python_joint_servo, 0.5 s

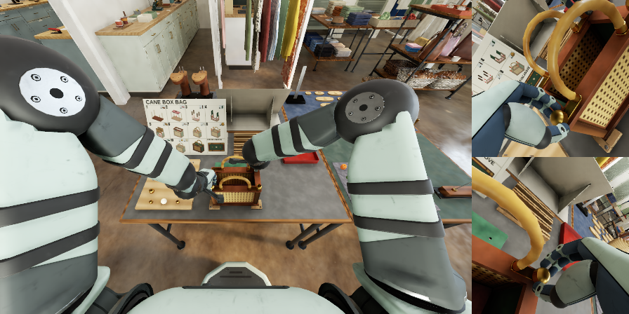R joints 128 0 41 108 54 8 30, 514 -89 149, -1 -1 -100, 94 -34 0, 19, tips 12 25 103, 20 57 105, 4 55 105, -8 35 48. L joints 143 -2 25 135 20 27 10, 423 96 147, 0 1 -100, -98 18 0, 19, tips 15 -25 104, 20 -56 105, 5 -57 105, -8 -36 47. Torso joints 744. Base. Head 0 50. Camera 131 1 680, 64 0 -77, 0 -100 0
right.servo_j([2.228, -0.006, 0.710, 1.886, 0.934, 0.145, 0.525])
right.gripper.move(0.019)
right.move_thumb(0.012, 0.025, 0.103)
right.move_index(0.020, 0.057, 0.105)
right.move_middle(0.004, 0.055, 0.105)
right.move_ring(-0.008, 0.035, 0.048)
left.servo_j([2.494, -0.036, 0.434, 2.354, 0.342, 0.465, 0.169])
left.gripper.move(0.019)
left.move_thumb(0.015, -0.025, 0.104)
left.move_index(0.020, -0.056, 0.105)
left.move_middle(0.005, -0.057, 0.105)
left.move_ring(-0.008, -0.036, 0.047)
torso.move(0.744)
base.move(0.000, 0.000, 0.000)
head.move(-0.001, 0.879)

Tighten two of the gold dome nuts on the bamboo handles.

right.servo_j([2.243, 0.355, 0.539, 1.945, 0.251, 0.135, -0.711])
right.gripper.move(0.016)
right.move_thumb(0.013, 0.026, 0.104)
right.move_index(0.020, 0.054, 0.105)
right.move_middle(0.005, 0.053, 0.105)
right.move_ring(-0.008, 0.034, 0.056)
left.servo_j([2.349, -0.227, 0.770, 2.110, 1.047, -0.093, 1.240])
left.gripper.move(0.018)
left.move_thumb(0.013, -0.022, 0.104)
left.move_index(0.020, -0.054, 0.106)
left.move_middle(0.005, -0.053, 0.105)
left.move_ring(-0.008, -0.034, 0.056)
torso.move(0.745)
head.move(0.001, 0.879)
